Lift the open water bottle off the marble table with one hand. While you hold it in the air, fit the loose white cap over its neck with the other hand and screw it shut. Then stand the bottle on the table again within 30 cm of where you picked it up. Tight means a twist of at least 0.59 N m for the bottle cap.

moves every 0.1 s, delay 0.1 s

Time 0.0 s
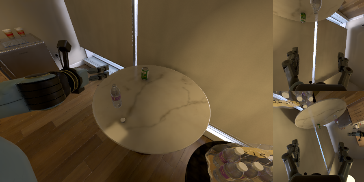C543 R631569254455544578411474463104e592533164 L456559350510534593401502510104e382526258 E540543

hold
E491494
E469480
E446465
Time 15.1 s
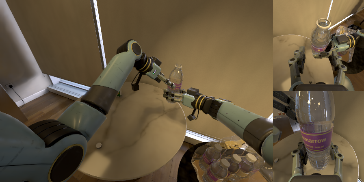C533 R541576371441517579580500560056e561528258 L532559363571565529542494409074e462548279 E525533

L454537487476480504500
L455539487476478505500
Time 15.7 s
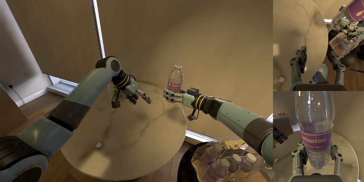C533 R541576371441517579580500560056e561528258 L505581355553582521577464447070e443553273 E525533

L455539487481474507500
L455538487483473508500
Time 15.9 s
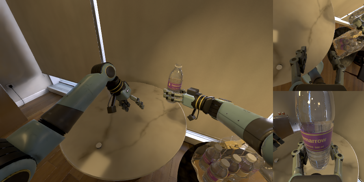C533 R541576371441517579580500560056e561528258 L496589353545587518586462467070e438554272 E525533

L455538487484473508500
L456538488485473509500
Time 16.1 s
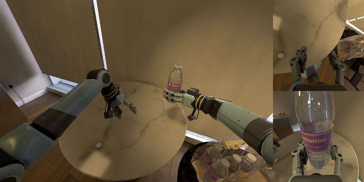C533 R541576371441517579580500560056e561528258 L487597351538591515593464488070e434554270 E525533

L456538488486472509500
L456538488487471510500
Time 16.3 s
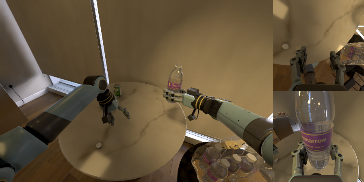C533 R541576371441517579580500560056e561528258 L479605348530595512595469510070e430554269 E525533

L455538488489471510500
L455537487490471510500
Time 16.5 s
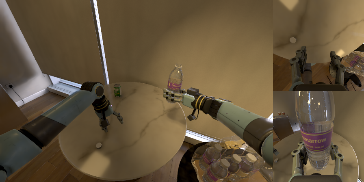C533 R541576371441517579580500560056e561528258 L470613346521597508592477531070e427554268 E525533

L456537487491471511500
L459534489493472511500
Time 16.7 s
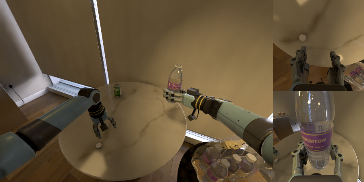C533 R541576371441517579580500560056e561528258 L460621344513599505585486551070e424553267 E525533

L466528491495477510500
L474520493497483507500
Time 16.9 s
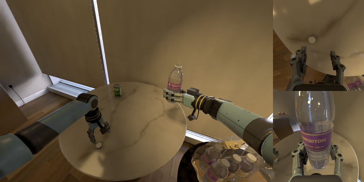C533 R541576371441517579580500560056e561528258 L452628342505600502574495567070e423553267 E525533

L486511496499491504500
hold
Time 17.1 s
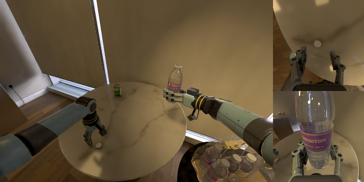C533 R541576371441517579580500560056e561528258 L448631341501600500567499574070e423553267 E525533

hold
L501499499500500500500
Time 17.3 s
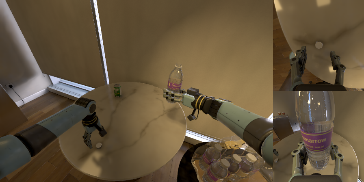C533 R541576371441517579580500560056e561528258 L447632341500600500566500575070e423553267 E525533

L500499499
L500506499500500500486
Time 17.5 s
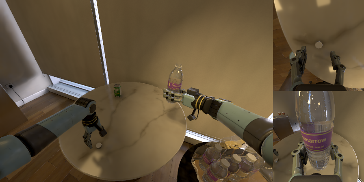C533 R541576371441517579580500560056e561528258 L447632340500600500566500575070e423553267 E525533

L500518500
L500526500500500500480
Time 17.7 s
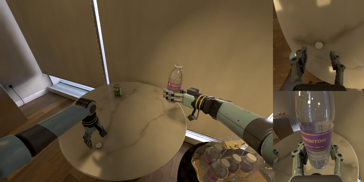C533 R541576371441517579580500560056e561528258 L447634340500600500566500575064e423553268 E525533

L500526501
L500523500
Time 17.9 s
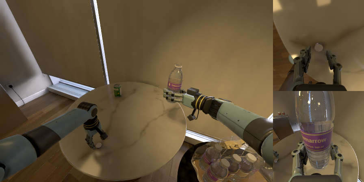C533 R541576371441517579580500560056e561528258 L447639341500600500566500575049e425553269 E525533

L500520500
L500515499
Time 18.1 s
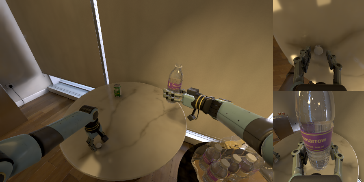C533 R541576371441517579580500560056e561528258 L447644341500600500566500575049e427553271 E525533

hold
hold
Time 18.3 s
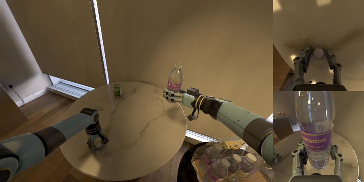C533 R541576371441517579580500560056e561528258 L448647341500600500566500575049e429553272 E525533

hold
L499499499500500500471
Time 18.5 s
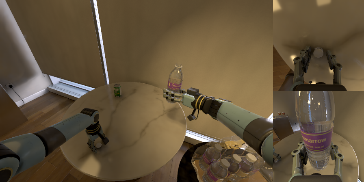C533 R541576371441517579580500560056e561528258 L448647341500600500566500575049e429553272 E525533

hold
hold
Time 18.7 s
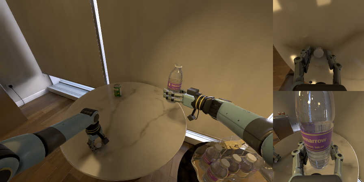C533 R541576371441517579580500560056e561528258 L447647341500600500566500575042e429553272 E525533

hold
hold
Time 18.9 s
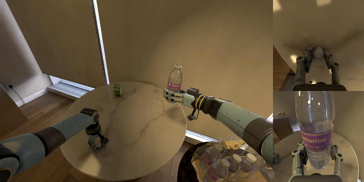C533 R541576371441517579580500560056e561528258 L447647341500600500566500575030e429553272 E525533

hold
hold
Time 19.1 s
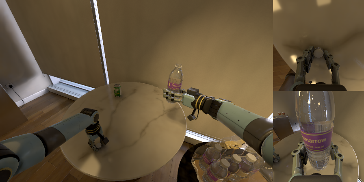C533 R541576371441517579580500560056e561528258 L447647341500600500566500575030e429553272 E525533

hold
L500487500
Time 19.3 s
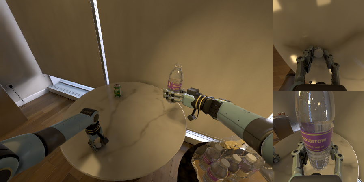C533 R541576371441517579580500560056e561528258 L447647341500600500566500575030e429553272 E525533

L502473502501499500500
L511461507503497499500
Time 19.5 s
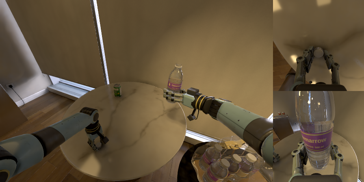C533 R541576371441517579580500560056e561528257 L447644341500600500566500575030e428553272 E525533

R500498499500500500492 L521457512504494498500
R500499500 L532458518506490496500
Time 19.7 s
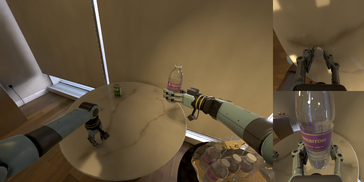C533 R541576371441517579580500560056e561528258 L450636343501600503564497577030e426553269 E525533

L538462521508488495500
R500499500500500500504 L541464523510486494500
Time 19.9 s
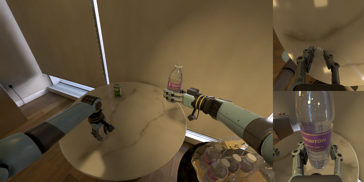C533 R541576371441517579580500560054e561528258 L457628346503600507558492581030e427554269 E525533

R500499499500500500505 L541463523510486494500
L539461521510485493500
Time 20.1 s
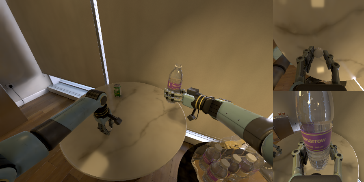C533 R541576371441517579580500560052e561527258 L465621351506599515550484585030e431554269 E525533

L537460520509485492500
L535459520508484491500
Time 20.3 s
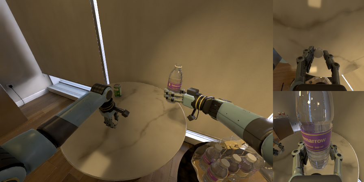C533 R541577371441517579580500560052e561527258 L473613355509597522540476589030e435554269 E525533

L535458520507484491500
L534457521505483491500
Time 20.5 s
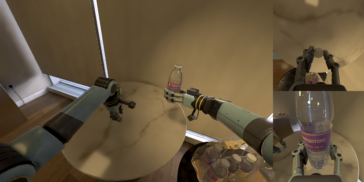C533 R541577371441517579580500560052e561527258 L479605359512595528528470591030e439554270 E525533

L535458521503482491500
L535458521501482491500
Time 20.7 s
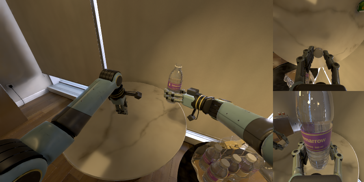C533 R541577371441517579580500560052e561527258 L486596363515593533515465593030e444554272 E525533

L535459521499482491500
L535460520496482492500
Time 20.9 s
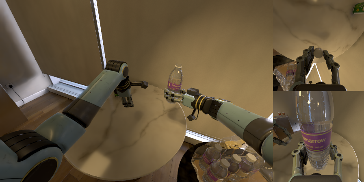C533 R541577371441517579580500560052e561528258 L494588368516592535501465594030e450552275 E525533

L535460519494482493500
L536460517493483494500
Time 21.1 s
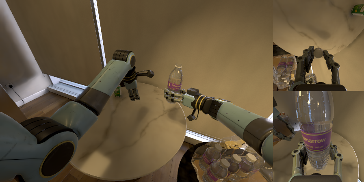C533 R541577371441517579580500560052e561528258 L501580372517593534487468594030e456548281 E525533

L536459515491484495500
L535458512490485497500
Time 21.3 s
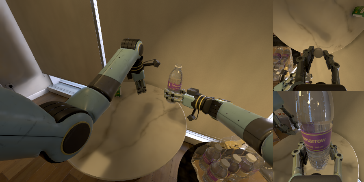C533 R541577371441517579580500560052e561528258 L508572375517594531474474593030e463543287 E525533

L534455510489486499500
L533454505489487500500
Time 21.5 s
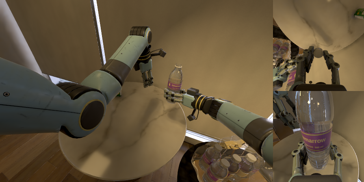C533 R541577371441517579580500560052e561528258 L515564378516595525464482592030e470536294 E525533

L530451502489488501500
L526450498490488502500
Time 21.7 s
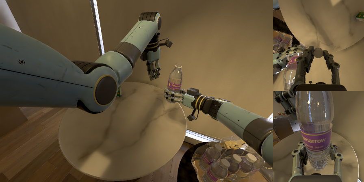C533 R541577371441517579580500560052e561528258 L522555379514597519456489589030e476526300 E525533

L524449495491489503500
L524453490492489504500
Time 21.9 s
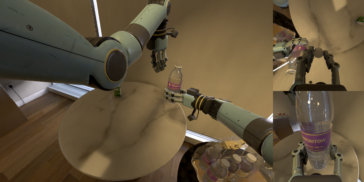C533 R541577371441517579580500560052e561528258 L527544378511599513449494586030e481517305 E525533

L525459486493490505500
L528474481494492505500
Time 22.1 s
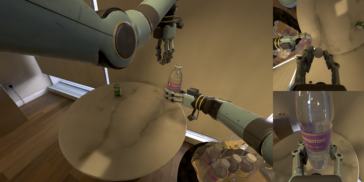C533 R541577371441517579580500560052e561527258 L532535376507599508443497582030e486507308 E525533

L529488478494495504500
L526499479496497503500
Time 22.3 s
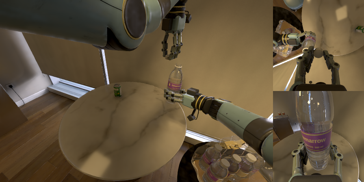C533 R541577371441517579580500560052e561527258 L537531373503600504439499579030e490499309 E525533

L521502482497498502500
L512503489
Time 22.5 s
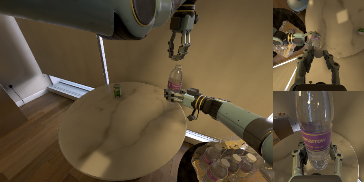C533 R541577371441517579580500560052e561527258 L543531369500600501437499578030e494494307 E525533

L504500495
hold
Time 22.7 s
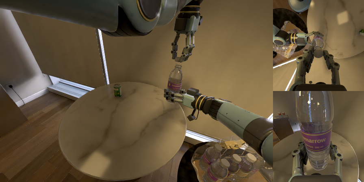C533 R541577371441517579580500560052e561527258 L545532367500600500437500577030e496493307 E525533

hold
hold
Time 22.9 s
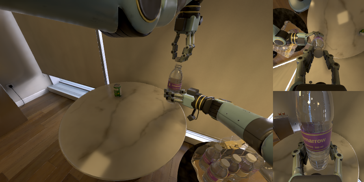C533 R541577371441517579580500560052e561527258 L545532367500600500437500577030e496493306 E525533

hold
hold
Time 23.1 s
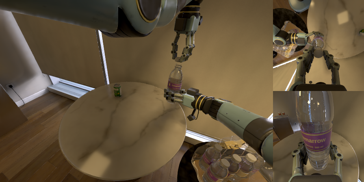C533 R541577371441517579580500560052e561527258 L545532367500600500437500577030e496493306 E525533

R500497499
hold
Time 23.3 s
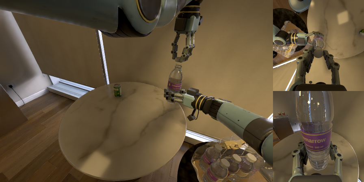C533 R541577371441517579580500560052e561527258 L545532367500600500437500578030e496493306 E525533

L500499499
R499498499
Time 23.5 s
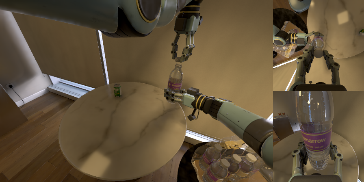C533 R541576371441517579580500560052e561528257 L545532367500600500437500578030e496493306 E525533

hold
hold
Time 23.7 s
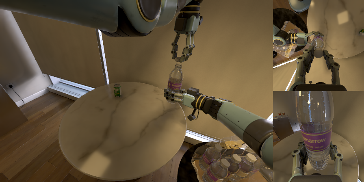C533 R541576371441517579580500560052e561529257 L545532367500600500437500577030e496493306 E525533

R500498500500500499508 L502503500
R500499500500500499504 L504505500
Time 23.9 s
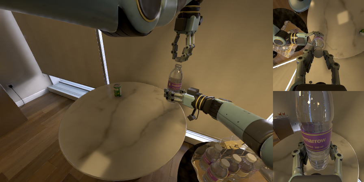C533 R541576371441517579580500560052e560529257 L545532367500600500437500578030e496493306 E525533

R500499499500500500500 L503504500
hold
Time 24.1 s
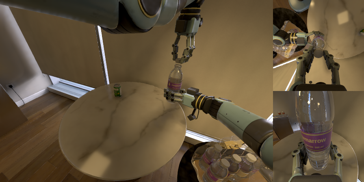C533 R541576371441518579580500560053e560529257 L546533367500600500437500578030e496491307 E525533

R500498499
hold
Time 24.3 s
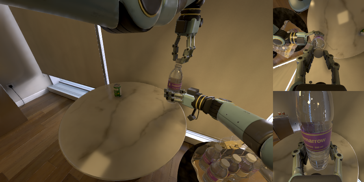C533 R541576371441517579580500560052e560529256 L546533367500600500437500578030e496491307 E525533

hold
hold
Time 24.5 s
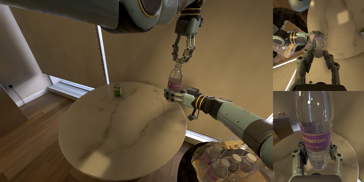C533 R541576371441517579580500560052e560529257 L546533367500600500437500578030e496491307 E525533

L499503499
L499506499
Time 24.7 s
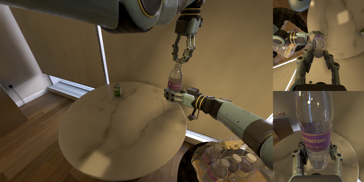C533 R541576371441517579580500560052e560529256 L546533367500600500437500578030e496491307 E525533

L499505499
hold
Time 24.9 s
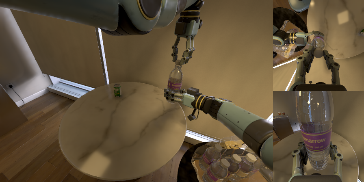C533 R541576371441517579580500560052e560529257 L546535367500600500437500578030e496492307 E525533

hold
L500502499
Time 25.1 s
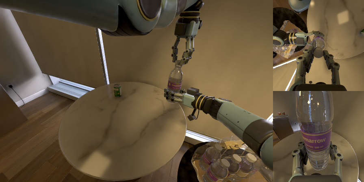C533 R541576371441517579580500560052e560529256 L546535367500600500437500578030e496492306 E525533

L500505499500502500500
L499504499500512500500
